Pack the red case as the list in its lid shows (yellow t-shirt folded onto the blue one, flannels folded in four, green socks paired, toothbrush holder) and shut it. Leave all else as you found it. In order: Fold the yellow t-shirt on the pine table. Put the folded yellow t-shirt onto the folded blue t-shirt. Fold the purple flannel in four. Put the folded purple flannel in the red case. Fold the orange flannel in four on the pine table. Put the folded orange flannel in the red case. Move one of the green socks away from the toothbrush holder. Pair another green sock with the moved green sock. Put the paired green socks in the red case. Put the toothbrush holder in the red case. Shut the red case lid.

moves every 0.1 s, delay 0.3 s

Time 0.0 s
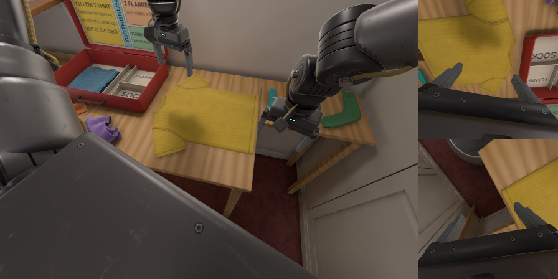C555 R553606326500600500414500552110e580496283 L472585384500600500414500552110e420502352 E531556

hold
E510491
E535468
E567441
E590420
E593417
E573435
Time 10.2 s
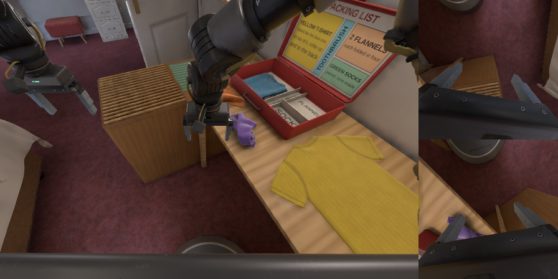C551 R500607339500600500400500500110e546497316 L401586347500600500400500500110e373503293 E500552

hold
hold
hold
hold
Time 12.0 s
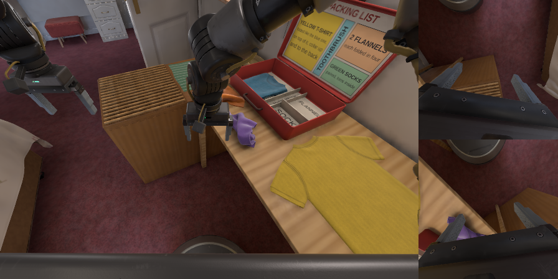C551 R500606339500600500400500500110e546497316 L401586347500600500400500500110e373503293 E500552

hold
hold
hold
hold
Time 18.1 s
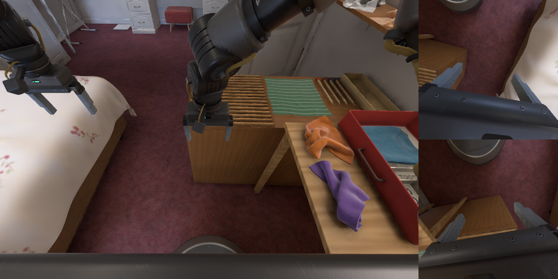C551 R500606339500600500400500500110e546497316 L401586347500600500400500500110e373503293 E500552

B500500499
B500500495
B500500489
B500500481
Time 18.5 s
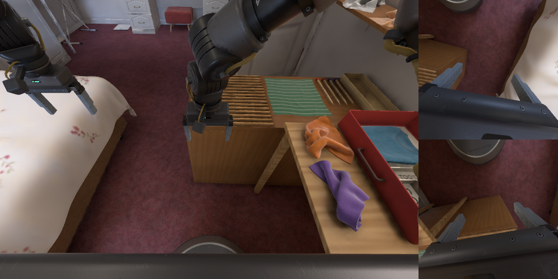C551 R500606339500600500400500500110e546497316 L401586347500600500400500500110e373503293 E500552

B500500474
B500500468
R501500500 L502499501 B500500462
B500500455
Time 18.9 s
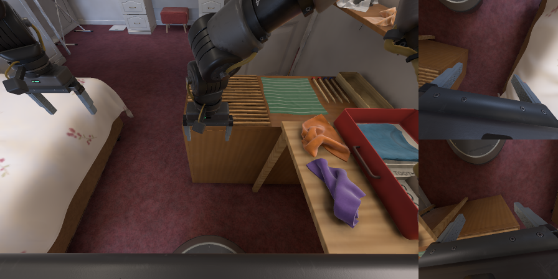C551 R500606339500600500400500500110e547497316 L401586347500600500400500500110e374503294 E500552

R501500500 B500500449
R502500500 L501500500 B500500444
B500500439
B500500435
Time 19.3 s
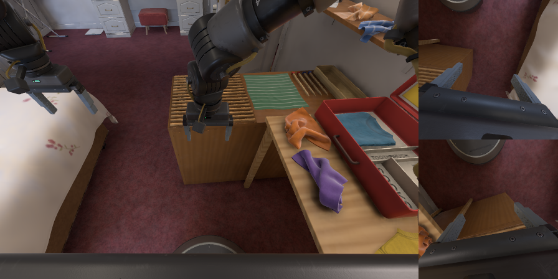C551 R500606339500600500400500500110e548497316 L401586347500600500400500500110e375502296 E500552

B500500430
L501500500 B500500426
B500500421
B500500418
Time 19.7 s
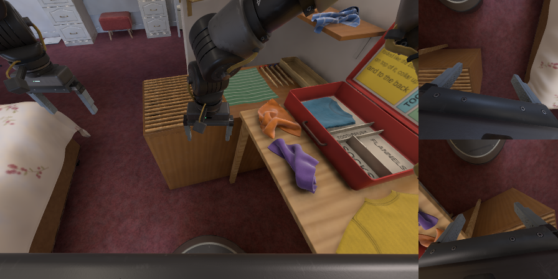C551 R500606339500600500400500500110e548497315 L401586347500600500400500500110e375503297 E500552

L501499500 B500500417
B500500414
B500500412
B500500412
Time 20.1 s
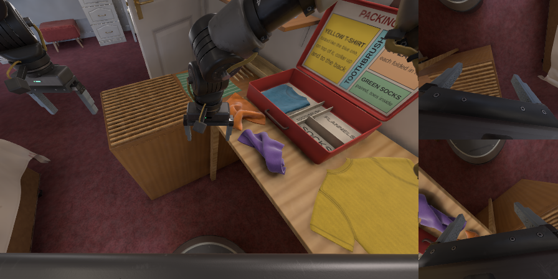C551 R500607339500600500400500500110e549496315 L401586347500600500400500500110e376502297 E500552

B500500412
B500500412
B500500412
B500500414
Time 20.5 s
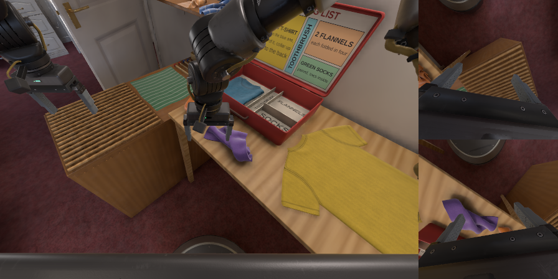C551 R500607339500600500400500500110e549496315 L401586348500600500400500500110e376502297 E500552

B500500415
B500500417
B500500420
B500500425
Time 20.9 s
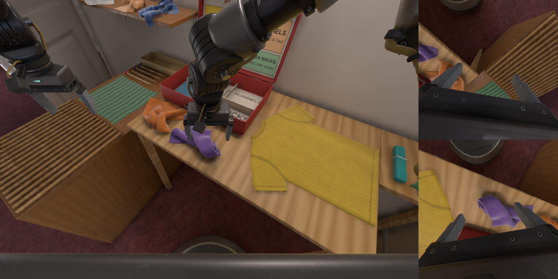C551 R500607339500600500400500500110e549497315 L401586348500600500400500500110e376502297 E500552

B500500428
B500500431
B500500435
B500500442
